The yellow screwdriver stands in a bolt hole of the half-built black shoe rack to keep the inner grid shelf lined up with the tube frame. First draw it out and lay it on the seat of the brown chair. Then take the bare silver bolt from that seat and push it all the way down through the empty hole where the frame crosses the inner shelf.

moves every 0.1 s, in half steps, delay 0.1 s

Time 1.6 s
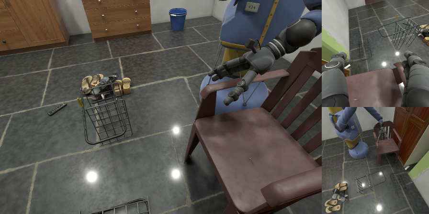C545 R554597366424564489500517599152t500408677i515590678m485590678e578464438

R502498500
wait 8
R501494504t500501500i500499500m500499500
R502484515497496495500t500509500i500491500m500491500
R503472530494492490500t500512500i500488500m500488500
R501456548491488485500t500511499i500489499m500489499
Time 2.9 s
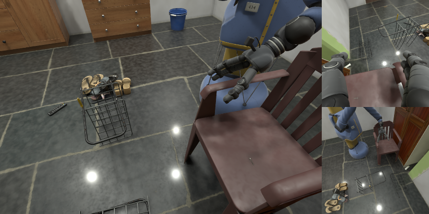C545 R554594369426566486498519598142t500417677i515581679m485581679e574459443

R502448560490484481500t500508499i500490499m500490499
R495448569488480481500t500506500i500489500m500489500e411426610
R492452572486478480500t500506500i500488500m500488500e412428622
R488460571484478480500t500506500i500488500m500488500e399446623
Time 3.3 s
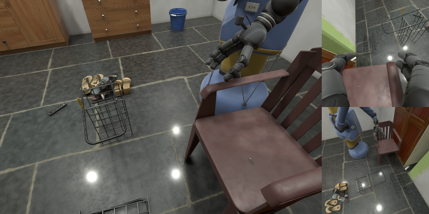C545 R553584382438572470487528595119t500426677i515568678m485568678e557444465

R482472566484476482500t500507500i500488500m500488500e380470617
R473486559482476483500t500508500i500488500m500488500e372490608
R468494556481476485500t500509500i500488500m500488500e369506606
R463504549482478489500t500509500i500488497m500488497
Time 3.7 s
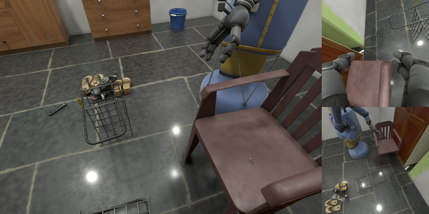C545 R548581395453573450475543587095t500435677i515553678m485553678e533440489

R459514539483480494500t500509500i500488492m500488492
R455520530482482498500t500510500i500487486m500487486
R454520528480482497500t500510500i500488486m500488486e376564574
R451526525482486500500t500510497i500490490m500490490
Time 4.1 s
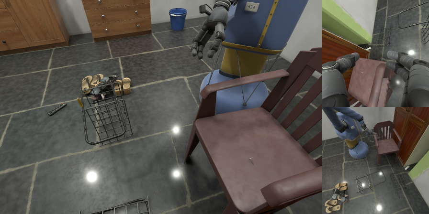C545 R539585402464567435465555576066t500447677i515536665m485536665e509449504

R448534518483488504500t500512490i500497496m500497496
R450540512484490504500t500512485i500498499m500498499
R446540511484492504500t500512486i500498500m500498500
R444540511486494507500t500509493i500498499m500498499e397612565
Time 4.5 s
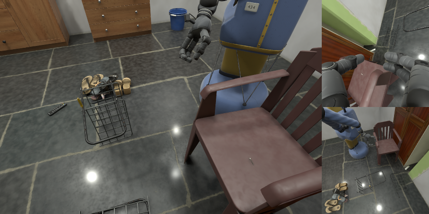C545 R528592404467558426459562567045t500463662i515531661m485531661e486468515

R442544508487498509500t500503503i500494498m500494498
R441546506487500511500t500496503i500499500m500499500
R430558507488504514500t500499497
R419566509488508514500t500502495i500502501m500502501e416658580
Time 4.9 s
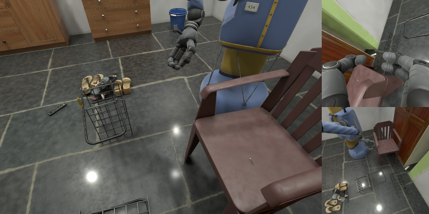C545 R514603406463549421454564562041t500464662i515528660m485528660e469492526

R409570508492512517500t500504496e431650580
R401566508496514517500
R402560506502516515500t500502500e465602551
R403554507507518512500e482560514
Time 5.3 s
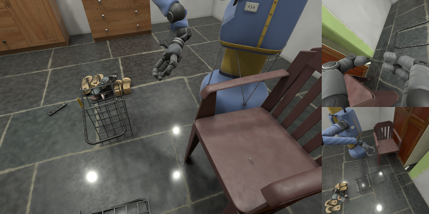C545 R492618408450543425453559566038t500468658i515529660m485529660e459516538

R404550503511520513500e495528478
R396552505516520512500e499514463
R391550508517520513500e502508457
R388546511518522511500e503510455
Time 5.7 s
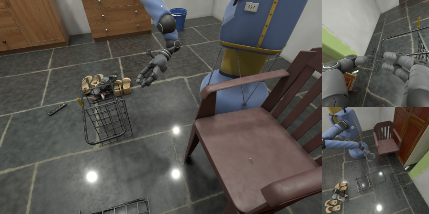C545 R470629410436545437458548577038t500469659i515529660m485529660e458520534

R387544513520522511500e503512453
R385542515522522512500e503514453
R385540517522522512500e504516450
R385538517522522512500e505518446
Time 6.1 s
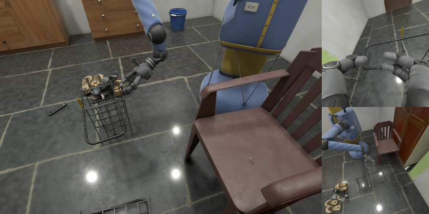C545 R445640414425547454467533588038t500469659i515529660m485529660e459523526

R384538519524522512500e507522440
R387536517524522512500e508526434
R390534518524522512500e502546449
R397530516521522514500e495578472
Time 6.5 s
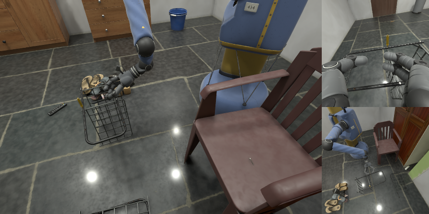C545 R421648418416547473478515596038t500469659i515529660m485529660e459529516

R409528517518518511500e487590493
R424524514516516510500e492588498
R444514509512512509500e496574499
R462508505509508506500e498556501
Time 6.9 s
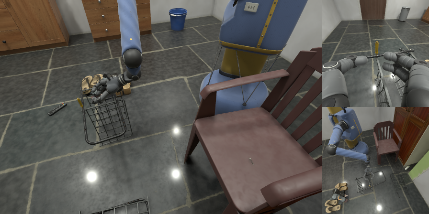C545 R404654422411543489488502599038t500469659i515529660m485529660e457545516

R477502502e498536501
R492498500501502502500e500520500
Re500510498
R502492499
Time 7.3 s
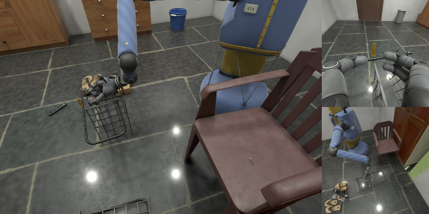C545 R401655423410542492491500600038t500469659i515529660m485529660e457549517

hold
R502498500
Rt500501500i500499500m500499500
R494500499e499510504
R481506493t500505498i500496498m500496498e497524512
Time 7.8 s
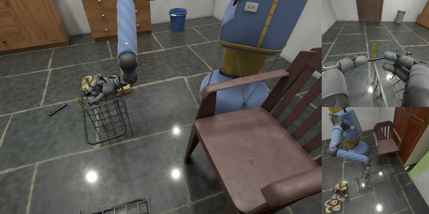C545 R401655422410542491490500600037t500469659i515529660m485529660e457550517

R467514492498500500500t500504500i500496500m500496500e495522513
R455518489t500503499i500497499m500497499e499510504
R453518490t500507497i500494498m500494498e501502496
R455516491t500500499i500499500m500499500e500510500
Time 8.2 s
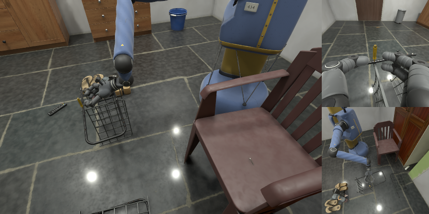C545 R393659421410542492491500600029t500474658i515525659m485525659e457553517

R462512495t500503499i500496499m500496499e498518510
R470510497t500497503i500502502m500502502e496518509
R482504498t500498502e500512506
hold
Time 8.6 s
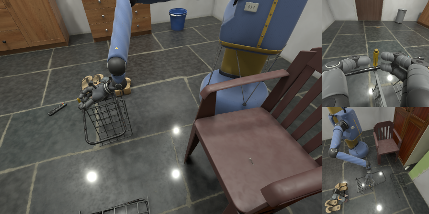C545 R385663419410542492491500600025t500475658i515523659m485523659e457556519

hold
hold
hold
hold
